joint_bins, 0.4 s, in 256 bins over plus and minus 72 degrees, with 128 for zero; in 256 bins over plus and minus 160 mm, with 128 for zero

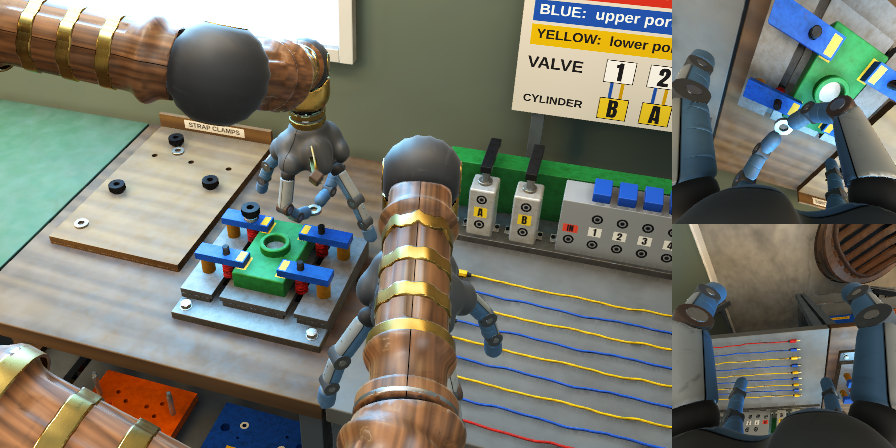R joints 46 67 -90 111 68 -98 -27, 620 -163 222, 0 0 -100, 0 100 0, 195, tips 0 -110 179, 109 0 179, 0 109 179, -109 0 179. L joints -38 84 115 99 -78 -66 -33, 654 325 118, 1 1 -100, -84 -54 -1, 21, tips 0 21 163, 122 0 174, 0 -20 162, -121 0 174. Torso joints 515. Base. Camera 328 -757 952, 25 75 -61, 94 -34 -3

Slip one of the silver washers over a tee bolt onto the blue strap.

128 128 128 128 128 128 128 255 128 128 128 128 128 128 128 128 128 128 128 128 125 127 128 126 128 128 130 8 128 128 128 128 128 128 128 128 128 128 128 128 128 128 128 128
